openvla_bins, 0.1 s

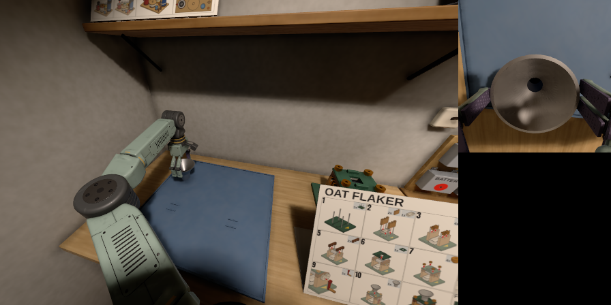R -221 73 743, 0 83 56, -17 55 -82, 119. Base. Camera 549, 0 -83 -56

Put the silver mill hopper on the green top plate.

128 128 128 128 128 128 218 128 128 128
